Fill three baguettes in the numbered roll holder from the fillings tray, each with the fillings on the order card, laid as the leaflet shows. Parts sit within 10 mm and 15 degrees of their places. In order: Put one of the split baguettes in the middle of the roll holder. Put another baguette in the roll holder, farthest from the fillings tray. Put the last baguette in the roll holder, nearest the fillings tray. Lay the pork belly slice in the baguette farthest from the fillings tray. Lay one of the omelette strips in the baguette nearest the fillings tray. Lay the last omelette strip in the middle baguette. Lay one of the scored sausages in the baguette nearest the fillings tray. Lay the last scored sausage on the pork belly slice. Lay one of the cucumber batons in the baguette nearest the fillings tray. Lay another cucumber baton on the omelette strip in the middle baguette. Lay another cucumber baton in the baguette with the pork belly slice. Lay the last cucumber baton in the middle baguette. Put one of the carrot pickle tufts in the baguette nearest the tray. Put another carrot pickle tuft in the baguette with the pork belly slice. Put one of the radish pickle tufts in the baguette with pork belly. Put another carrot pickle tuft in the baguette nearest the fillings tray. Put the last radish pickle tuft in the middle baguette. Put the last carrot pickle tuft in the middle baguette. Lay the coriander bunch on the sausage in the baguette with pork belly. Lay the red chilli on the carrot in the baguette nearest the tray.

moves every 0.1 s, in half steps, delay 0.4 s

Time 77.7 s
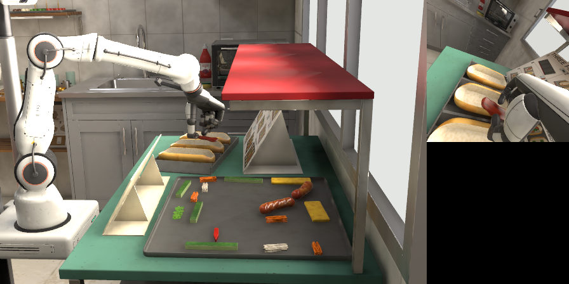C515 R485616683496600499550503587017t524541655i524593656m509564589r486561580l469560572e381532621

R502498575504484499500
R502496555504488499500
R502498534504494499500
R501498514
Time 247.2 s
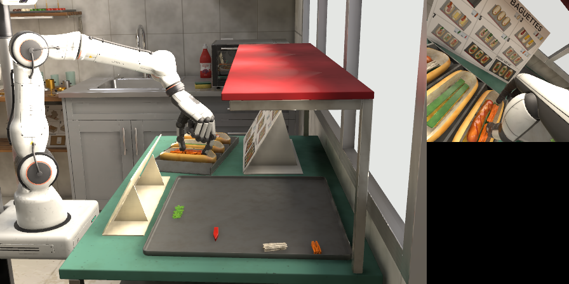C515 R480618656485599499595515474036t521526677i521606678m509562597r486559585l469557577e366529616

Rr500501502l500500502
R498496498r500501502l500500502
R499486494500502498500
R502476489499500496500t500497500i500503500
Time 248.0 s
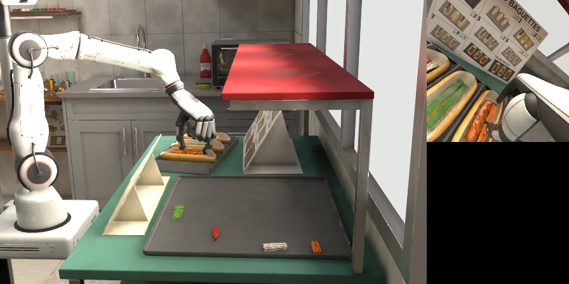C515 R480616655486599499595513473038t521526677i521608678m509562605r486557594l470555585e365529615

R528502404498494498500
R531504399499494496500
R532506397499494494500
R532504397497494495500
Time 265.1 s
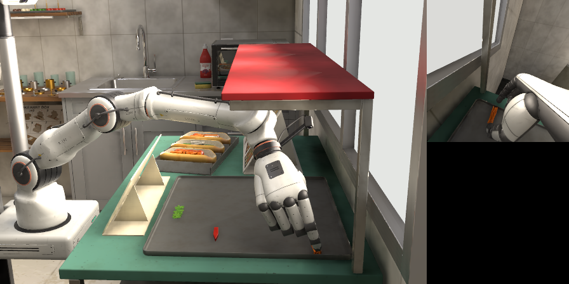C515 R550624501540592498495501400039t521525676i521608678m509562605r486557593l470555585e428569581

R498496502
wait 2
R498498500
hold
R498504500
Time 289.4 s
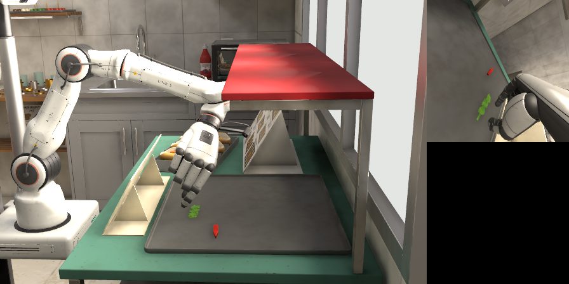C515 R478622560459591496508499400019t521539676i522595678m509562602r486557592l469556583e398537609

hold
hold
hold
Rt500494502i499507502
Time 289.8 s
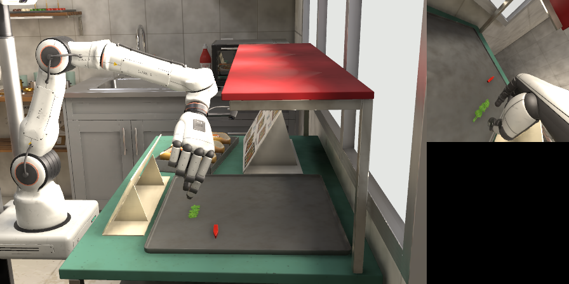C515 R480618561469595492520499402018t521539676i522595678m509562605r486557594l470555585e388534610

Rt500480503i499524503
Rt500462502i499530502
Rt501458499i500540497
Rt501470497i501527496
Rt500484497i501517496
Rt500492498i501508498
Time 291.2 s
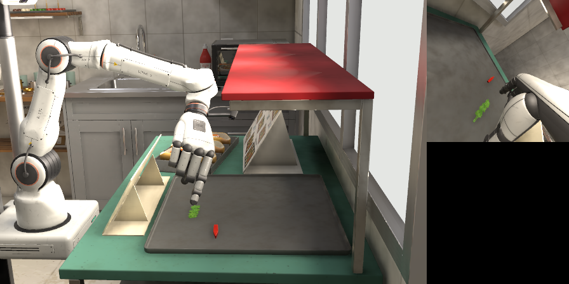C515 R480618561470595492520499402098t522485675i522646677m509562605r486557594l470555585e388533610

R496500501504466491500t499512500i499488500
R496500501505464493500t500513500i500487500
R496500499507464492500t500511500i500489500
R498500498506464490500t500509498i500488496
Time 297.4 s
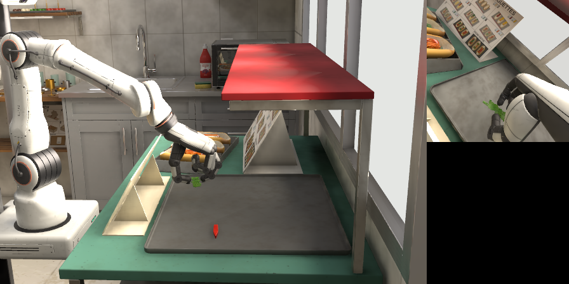C515 R484624588500600499597500526013t524541655i525589656m509563592r486559582l469558574e363529613

R503484604504476499500
R503484606504474499500
R505484603504474499500
R505488603504476499500
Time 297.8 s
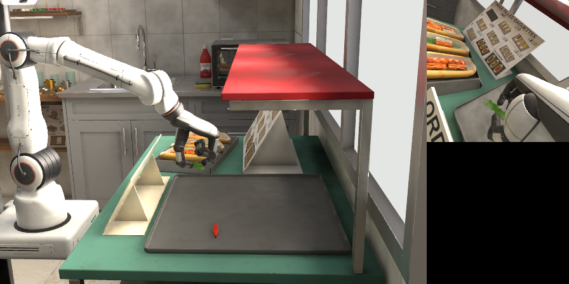C515 R485619614499600500589501545013t524541655i525589656m509563592r486559582l469558574e360529614

R503490604504476499500
R503490606502476500500
R505492605502476500500
R505494605504476499500
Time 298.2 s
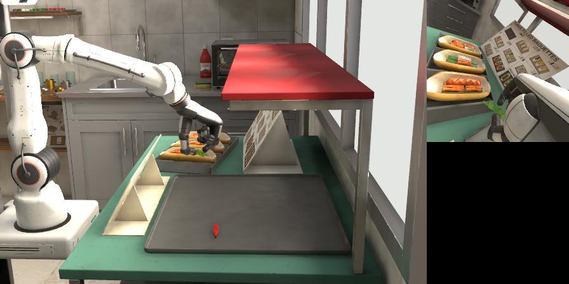C515 R486617637500600500579500561013t524541655i525589656m509563592r486559582l469558574e363529614

R503494606504474499500
R503494606504474499500
R503496606504476499500
R505498605504476499500
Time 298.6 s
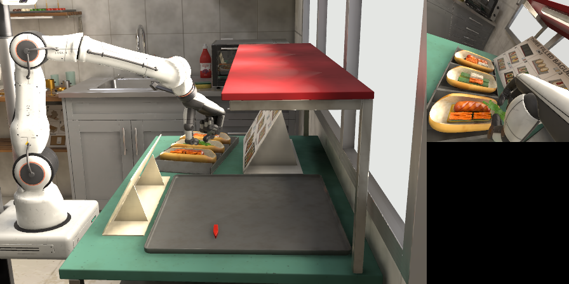C515 R487615658499600499568501574013t524541655i525589656m509563592r486559582l469558574e368529615

R505498603504476499500
R504498602502476500500
R504498602503476497500
R504498591503480497500
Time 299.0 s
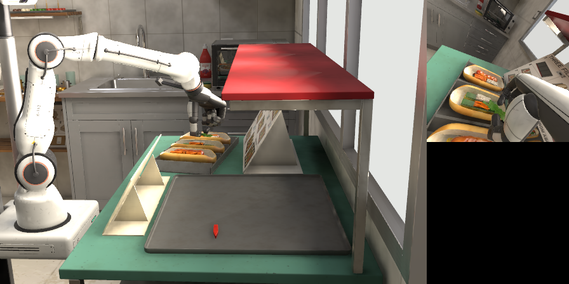C515 R488614682499600499552501585013t524541655i525589656m509563592r486559582l469558574e377531619

R502496575504484499500
R502496553504488499500
R502498534504492499500
R501498514
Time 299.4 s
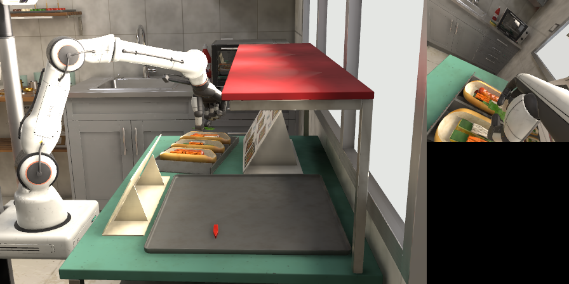C515 R489614706500600499534501594013t524541655i525589656m509563592r486559582l469558574e391536628

hold
R500498498502500500500
hold
hold
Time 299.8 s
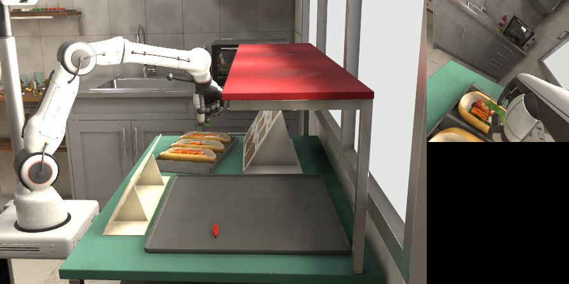C515 R489614715500600500528500596013t524541655i525589656m509563592r486559582l469558574e395538632

R498506498
R497516497
R496526499
R496530499
R498526498
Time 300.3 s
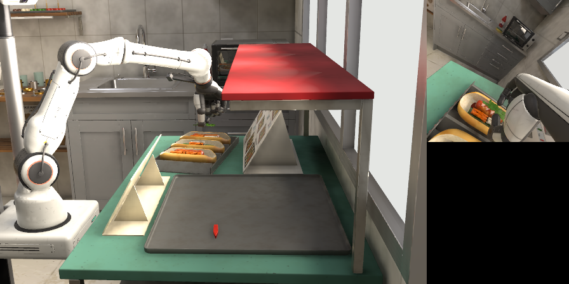C515 R489614715500600500528500596013t524541655i525589656m509563592r486559582l469558574e395538632

R497518497
hold
R500500498t500503499i500498499r500501499
Rt500501500i500499500r500500499
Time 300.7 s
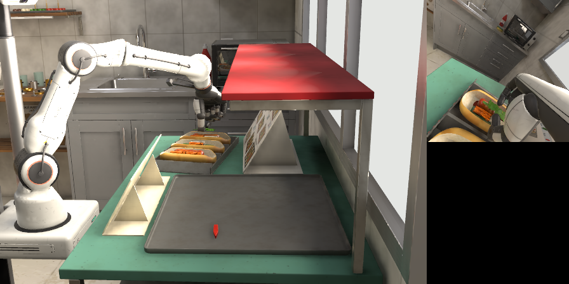C515 R489621715500600500528500596013t524541655i525589656m509563592r486559582l469558574e396538633

R498498498t500499500i500501500r500499500
Rt500498500i500501500r500500501
Rt500497500i500504500m500500501r500500502l500500501
Rt499497500i499506500m500499506r500499505l500498505
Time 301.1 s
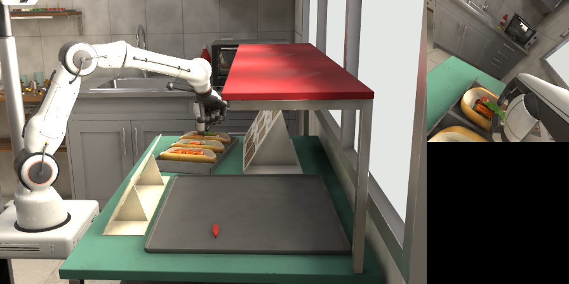C515 R489622715500600500528500596014t524541655i525589656m509563592r486560582l469558574e396538633

Rm500500508r500498506l500498505
Rt500499500m500500509r500499506l500500504
Rm500500507r500499506l500500504
Rr500500503l501500502
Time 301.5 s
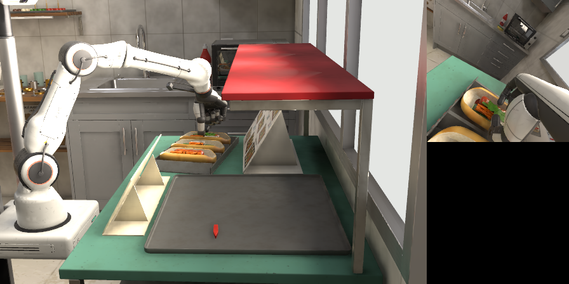C515 R489622715500600500528500596017t524539655i525592656m509563593r486559583l469558575e396538633

Rr500500503l501500502
Rm500500501l501500502
Rr500500502
Rl500499501
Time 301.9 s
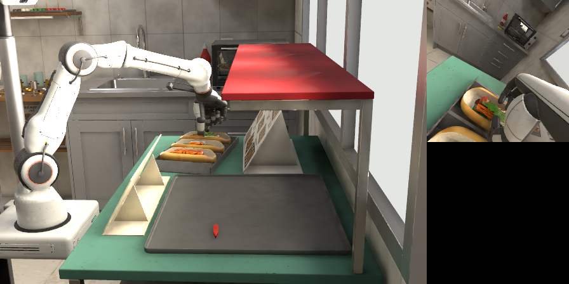C515 R489622715500600500528500596020t524537655i524595656m509562604r486557591l469557581e396538633

Rl500499501
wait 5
R497488497
R497480495
R498474490
R500476484500502500500
R501478467500506500500
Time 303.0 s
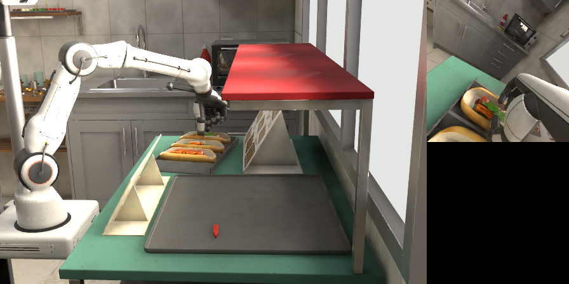C515 R489622715500600500528500596020t524537655i524595656m509562605r486557594l469556584e396538633

R501484449500510500500t500503500i500497500
R502488426500514500500t500505500i500495500
R502494407500518500500
R502498399500520500500t500503500i500496500
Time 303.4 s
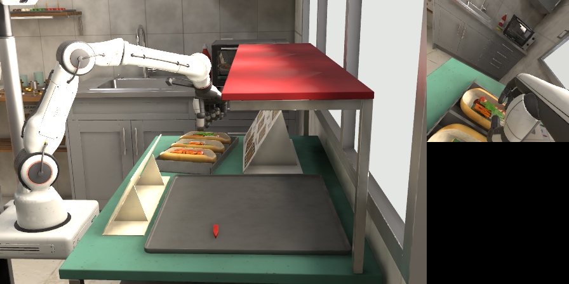C515 R489617711500600500530500595020t524537655i524595656m509562605r486557594l469556584e394537630

R501500395500520500500i500497500
R501502395498520500500t500502500
R504502397496520501500t500498500
R504502397498518500500t500501499i500496499m500500498r500500497l501500498
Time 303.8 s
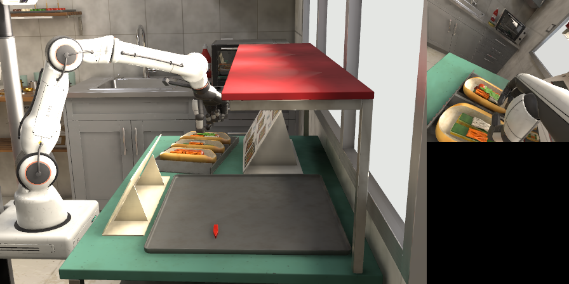C515 R490616695501600501540499592014t524542655i524591656m509562605r486557594l469556584e388534625

R503504395498518500500t500500499i500499500m500500501r499500500l501500500
R503504395496520501500t500503499i500497499m500500499r500500499l501500499
R503504395496520501500t500501500i500501500m500500502r500500501l500500502
R504506397498520500500t500501501i500501500l500500501
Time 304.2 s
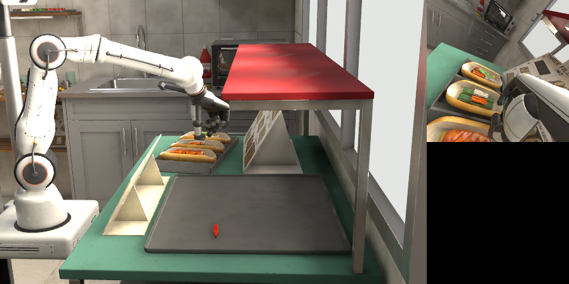C515 R491617670501600502555498583011t524542655i525588656m509562604r486557593l470556584e378531617

R505506394498520500500r500500501
R506506396496520501500
R503506395497520503500
R503506395498520500500
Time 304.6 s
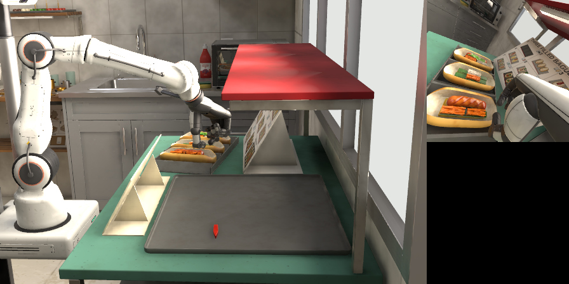C515 R492618647501600502568498573009t524544654i525588656m509561605r486557593l470556584e372530614

R504506397498520500500
R504506397496520501500
R506506396496520501500
R505506394498520500500
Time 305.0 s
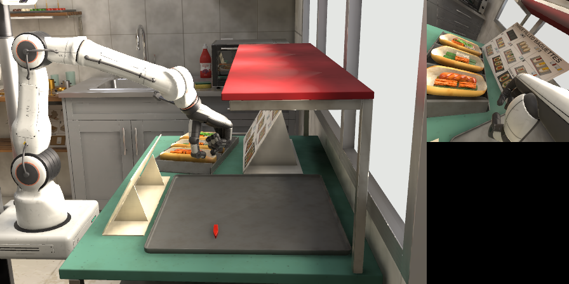C515 R493619627501600502577498564009t524544655i525589656m509561606r486557594l470556584e371530613

R504506397498520500500
R503506395496520501500
R504506397496520501500
R506508396498520500500
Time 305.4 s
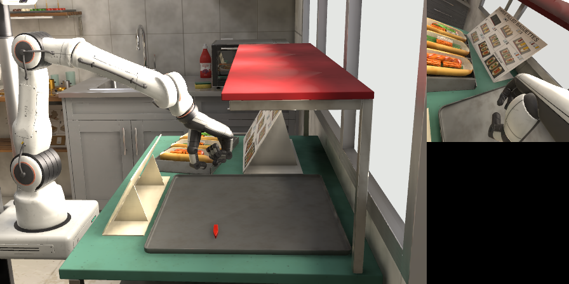C515 R494621601501600502587498549009t524544655i525589656m509561606r486557594l470556584e373530610

R506506396498522500500
R504506397498522500500
R504506397496520499500
R506506396496520499500
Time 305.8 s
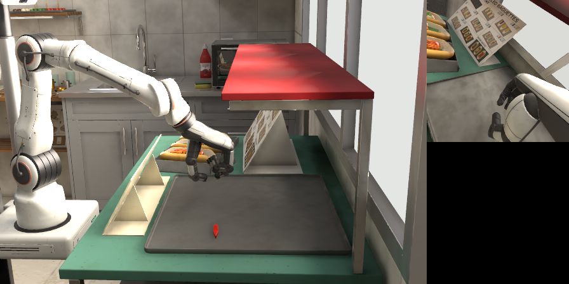C515 R495622581501600501593499537009t524544655i525589656m509561606r486557594l470556584e376531607

R506506396498520500500
R504508399498520500500
R505508401498520498500
R505504411496518499500
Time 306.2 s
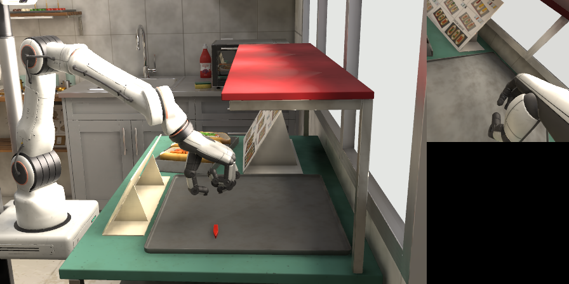C515 R496624555501600501598499520009t524544655i525589656m509561606r486557594l470556584e382533599

R504502427496514501500
R503502448498510498500
R501502467498508498500
R499500486
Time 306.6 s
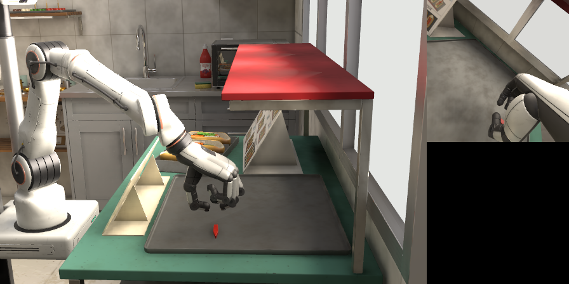C515 R497626534500600501600500506009t524544655i525589656m509561606r486557594l470556584e388536591

R500498498
hold
hold
hold
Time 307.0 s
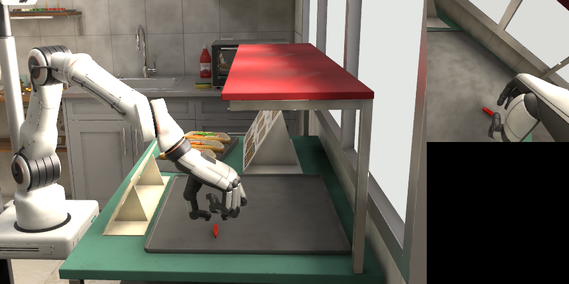C515 R497626525500600501600500500009t524544655i525589656m509561606r486557594l470556584e390538587

hold
R501498504
hold
hold
hold
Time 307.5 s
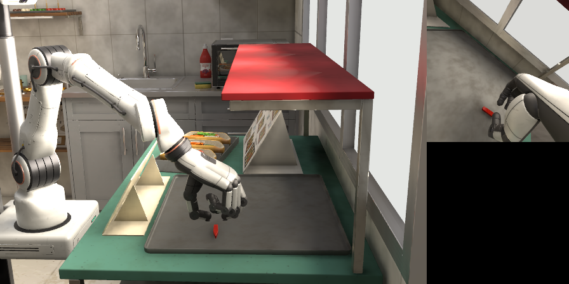C515 R497626525500600500600500500009t524544655i525589656m509561606r486557594l470556584e390538588

R496508501
R494518501
R492528500500502500500
R492532502
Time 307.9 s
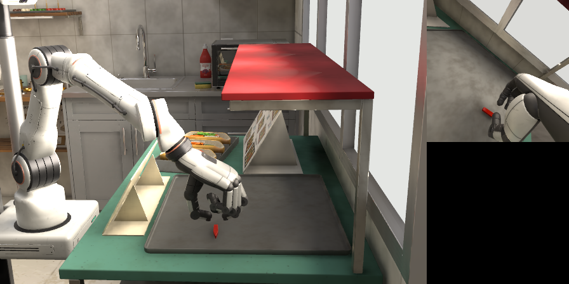C515 R498626526500600500600500500009t524544655i525589656m509561606r486557594l470556584e390538588

R496528501
R498518500
R498508500
hold
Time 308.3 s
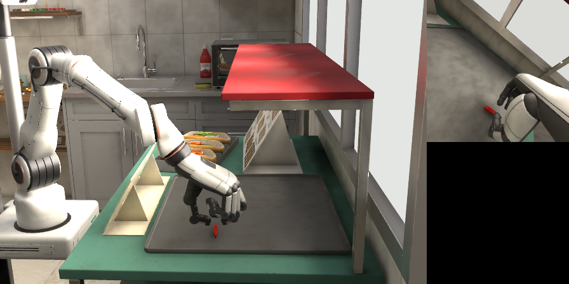C515 R497631525500600500600500499009t524544655i525589656m509561606r486557594l470556584e390538587

hold
Rt500503500i500498501
Rt500505500i500496501
Rt500505500i500495501
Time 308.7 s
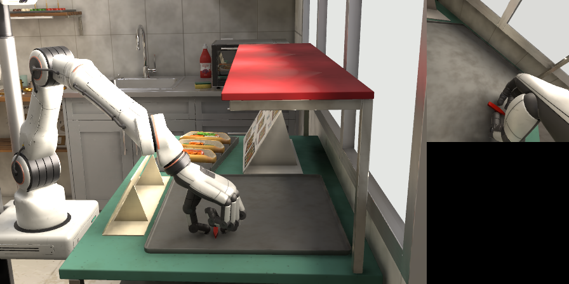C515 R497635525500600500600500499009t524544655i525588656m509561606r486557594l470556584e391539587

Ri501495500
Rt500503500i501495500
Ri501495500
Rt500503500i500495500
Rt500500499i500500499
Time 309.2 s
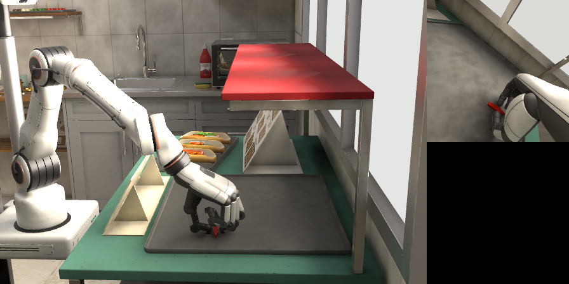C515 R497635525500600500600500499002t524549655i525584657m509561606r486557594l470556584e391539587

Rt500502498i500498498m500500497r500500497l501500498
Rm500499495r500500496l501501496
Rt500503498i500497499r500500496
Rt501503499m500500495r500500496l501501496
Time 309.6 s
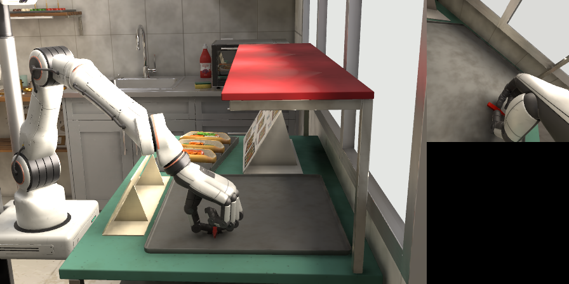C515 R497635525500600500600500499000t524551655i526580657m509561606r486557594l470556584e391539587

Rm500500495r500500496l500501497
Rr500500496l500501497
Rm500500496r500501496l500501497
Rm500501496r500501496l500501497
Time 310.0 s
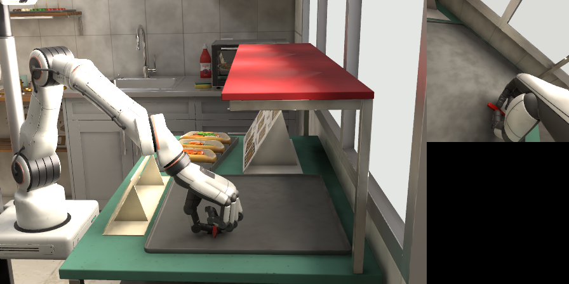C515 R496635525500600500600500499000t524551654i526580656m509561601r486557590l470556581e391539587

R498488502
R498480502t500503499m500501498r499502498l500500498
R497474507m500501498
R497474513500496500500
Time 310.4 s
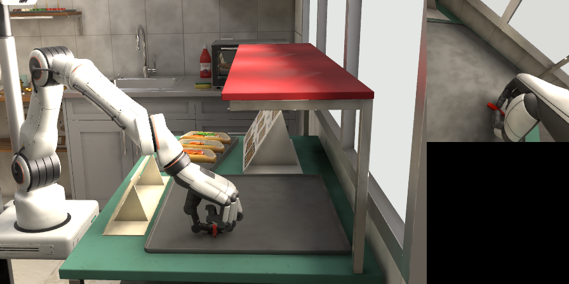C515 R496635525500600500600500499000t525551654i526580656m510561595r486558585l470558576e391539587

R494478530500490500500
R490484549500486500500
R485486573500480500500
R481486590500476502500
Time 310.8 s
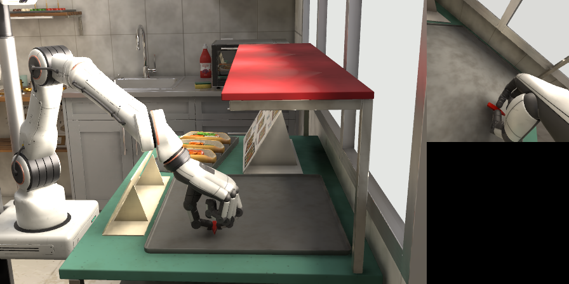C515 R496631526500600500600500499000t524551654i526580656m510563592r486559582l469558574e389538588

R479488601500472502500
R480488605502470502500
R480486603502470502500
R480486605502470502500
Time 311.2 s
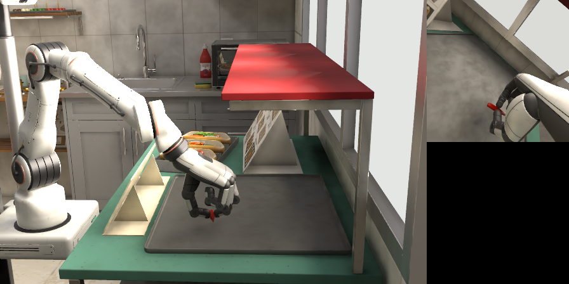C515 R494628539501600499599499512000t524551654i526580656m510563591r486559582l469558574e385534595

R480486605502470502500
R480488605502470502500
R480486605504470501500
R480486605504470501500
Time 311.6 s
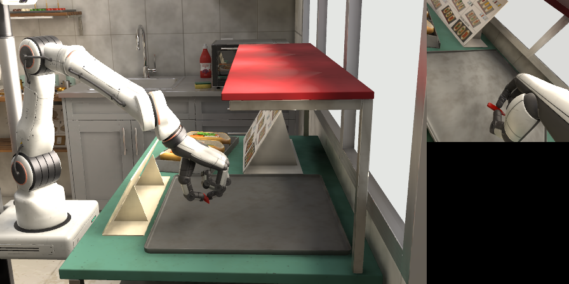C515 R490625562500600499594500534000t524552654i526580656m510563591r486559582l469558574e378531603

R480488605502470502500
R480488605502472502500
R480488605504472501500
R480486603504470501500
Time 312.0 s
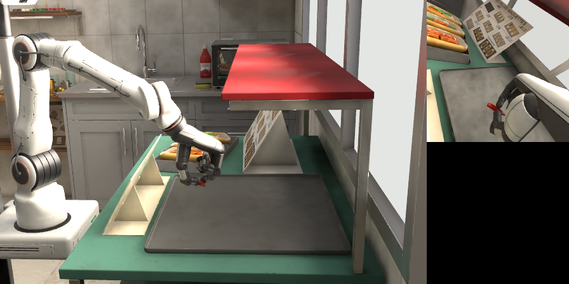C515 R487623582501600499586500552000t524552654i526580656m510563591r486559582l469558574e373530607

R480486603502470502500
R481486607502470502500
R480488605502470502500
R480488605504470499500
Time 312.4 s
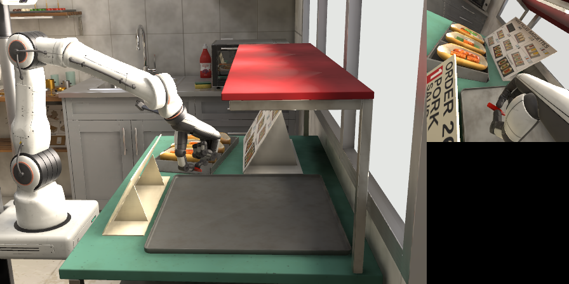C515 R482620608501600499570500571000t524552654i526580656m510563591r486559582l469558574e367529612

R482486602504470499500
R480486603504472501500
R483488590502476502500
R486490575502478502500
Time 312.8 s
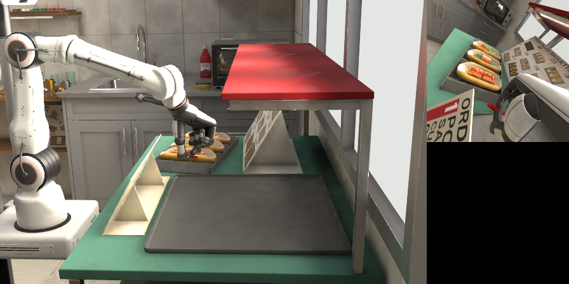C515 R478617631500600498552501585000t524552654i526580656m510563591r486559582l469558574e365529613

R491494551504484501500
R495496532504490499500
R497496515
hold
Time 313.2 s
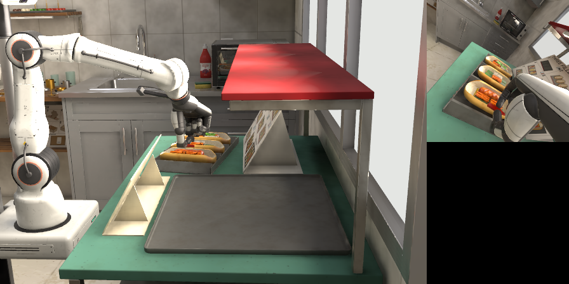C515 R474615652500600498534501594000t524552654i526580656m510563591r486559582l469558574e367529614

hold
R498500498
hold
R500506498
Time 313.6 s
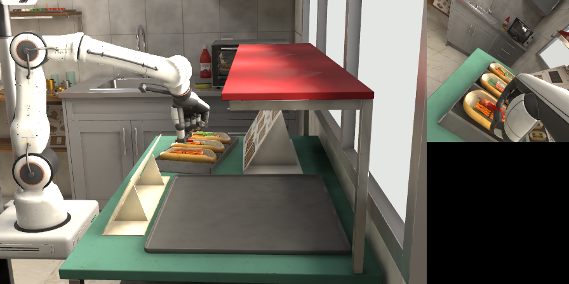C515 R473614658500600499527501596000t524552654i526580656m510563591r486559582l469558574e368530614

R502516500
R502526500
R500530500
R500526498502500500500
